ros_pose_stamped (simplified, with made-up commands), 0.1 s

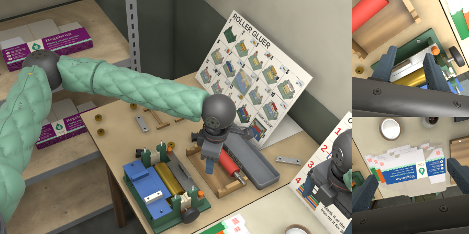R 752 3 303, 0 0 -100, 0 -100 0, 110. L 683 330 147, -1 0 -100, -73 -69 0, 44. Base. Camera 226 -247 1103, 35 59 -73, 87 -49 1
right_pose: {position: {x: 0.7522, y: 0.0025, z: 0.3027}, orientation: {x: 1.000, y: 0.000, z: -0.001, w: 0.001}}
right_gripper: {position: 0.1100}
left_pose: {position: {x: 0.6828, y: 0.3301, z: 0.1468}, orientation: {x: 0.918, y: -0.396, z: -0.003, w: 0.001}}
left_gripper: {position: 0.0436}
base: {forward: 0.0000, left: 0.0000, turn_left: 0.000}

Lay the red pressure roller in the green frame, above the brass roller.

right_pose: {position: {x: 0.7521, y: 0.0023, z: 0.3028}, orientation: {x: 1.000, y: 0.000, z: -0.001, w: 0.001}}
left_pose: {position: {x: 0.7314, y: 0.3450, z: 0.1229}, orientation: {x: 0.843, y: -0.538, z: 0.002, w: -0.001}}
